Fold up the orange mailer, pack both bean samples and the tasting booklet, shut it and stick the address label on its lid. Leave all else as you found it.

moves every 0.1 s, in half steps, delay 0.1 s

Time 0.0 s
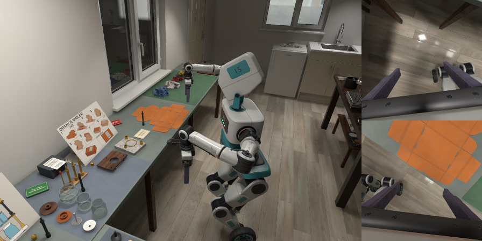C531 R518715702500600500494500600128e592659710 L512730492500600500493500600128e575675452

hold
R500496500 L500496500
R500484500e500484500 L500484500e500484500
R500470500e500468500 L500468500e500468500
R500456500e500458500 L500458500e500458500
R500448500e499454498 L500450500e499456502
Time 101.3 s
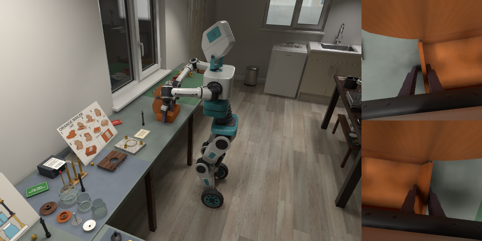C531 R485765741487599504530500595028e535669793 L468765689486599505530500595028e481665619

R498474501 L502478507
R500480500 L503482505
hold
hold
hold
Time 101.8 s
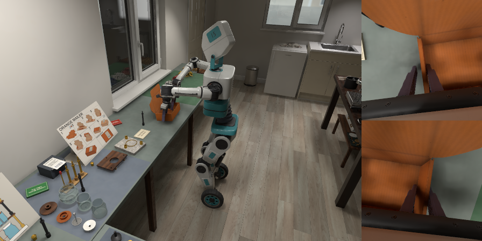C531 R485762741487599504530500595028e535667794 L468762690487599504530500595028e481663619

R500500500
hold
R502500499 L502500499
hold
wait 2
R499476510 L500476508e502478509
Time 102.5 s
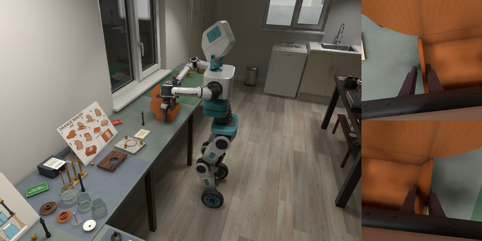C531 R485762741487599504530500595028e535667794 L469762690487599504530500595028e481663619

R499450516 L500448515e503468505
R500438515 L499436510e504464499
R502442509 L498440499e505466489
R505462512 L495462488e504482480
R505488518 L493488481e502498480
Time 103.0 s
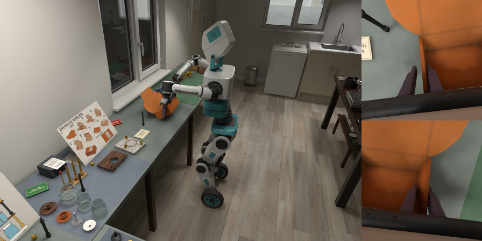C531 R485749743487599504530500595028e539661797 L468750692487599504530500595028e482655619

R504508514 L494506484e501502490
R505518512 L495518488
R504524509 L496524491
R502524509 L495526490
R502516507 L495518490
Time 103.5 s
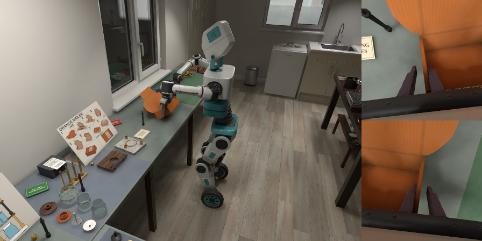C531 R486750745487599504530501595029e540661798 L468750690487599505530499595030e483656616

R502508507 L496510491
hold
hold
R503506505 L498508493
R505510504 L500512494
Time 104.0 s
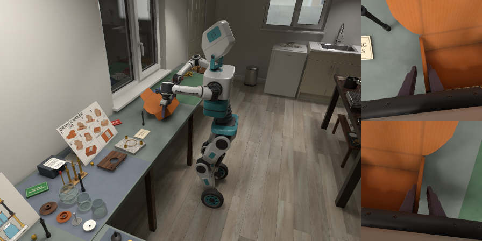C531 R486753745487599504530500595029e540662798 L468753690487599505530499595029e482657617

R510516501e500500500 L505516491
R515520498 L512520489
R517522499 L514526487
R516524501 L514526489
R516526501 L512526489
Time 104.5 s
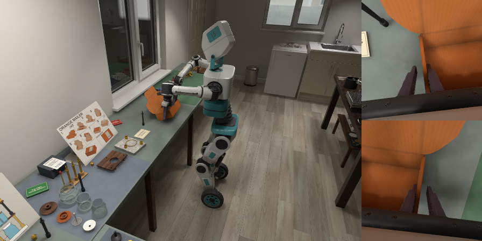C531 R489757744486599504530501595029e540663798 L471757689487599505530499595029e482659617

R515526500 L509528490
R512524503 L507526490
R509522505 L505524489
R507520506 L501522490
R507518506 L498520491
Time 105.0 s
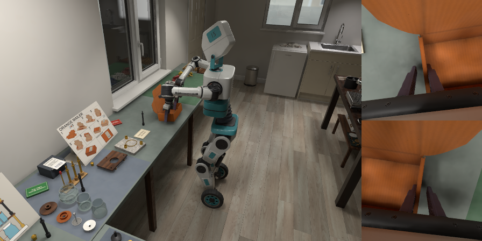C531 R491763744486599503530501595029e540666798 L474762688487599505530499595030e482662617

R504516507 L496518491
R502514507 L496516491
R502510507
L498508491
hold
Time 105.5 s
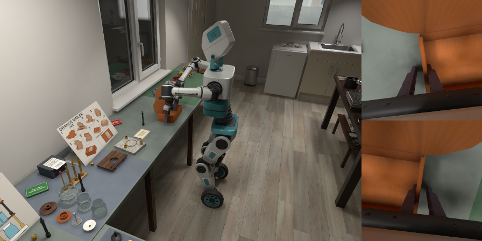C531 R491765744486599504530500595029e539668798 L474765688486599505530500595030e482663618

hold
R504508507 L496510491
R504512509 L497514489
R504514509 L495516488
R505514510 L495516488
R505518510 L495520488
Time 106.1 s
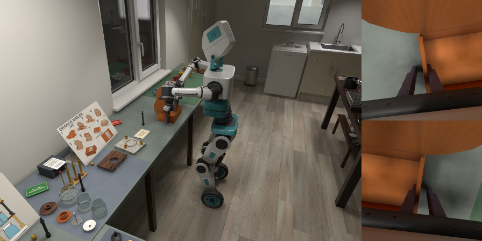C531 R491766744486599504530500595029e539668798 L474766688487599505530499595030e482664618

R505520512 L495522488
R505518512
hold
hold
R503512505 L498518493
R502508501 L501516498
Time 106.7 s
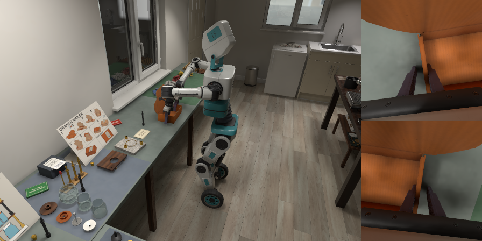C531 R491767744486599503530501595029e539669798 L474766688487599505530499595030e481665618

R503504497 L501516498
R500500494 L501516498
R499496489
R497492489
hold
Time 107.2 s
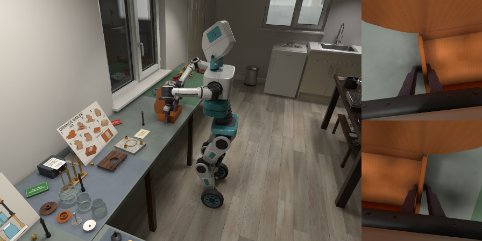C531 R492766742487599504530500595028e538669797 L474766688487599505530499595028e481665618

R497500497
hold
hold
hold
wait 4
R489462501
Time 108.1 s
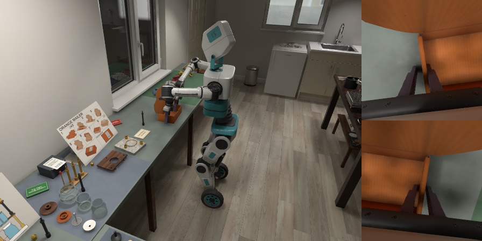C531 R491765741487599504530500595028e537668796 L474766688487599505530499595028e481665618

R484426504
R489418503
R497434503e511458505
R502460513e514470508
R505486520e517492513
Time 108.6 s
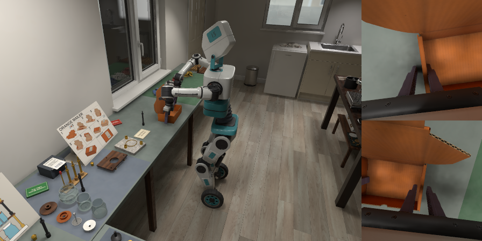C531 R489748742486599504530500595028e540660798 L474767688487599505530499595028e481665618

R504506516
R500518508
R499522502
R499524502
R499526502
